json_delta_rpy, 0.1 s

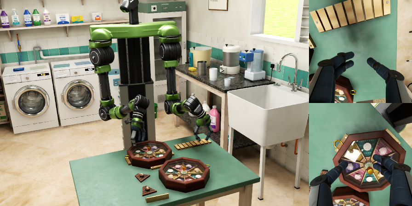R 398 -57 930, -1 0 -100, -81 58 1, 59, tips 0 -39 146, 12 37 147, -12 38 146. L 433 331 920, 0 0 -100, 14 99 0, 30, tips 0 24 145, 12 -23 146, -12 -23 146. Base. Camera 2063 -218 1747, -93 15 -33, 17 98 -4

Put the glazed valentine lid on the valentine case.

{"right": {"position": {"x": -4.1, "y": -20.8, "z": 2.5}, "grip": 0.48}}
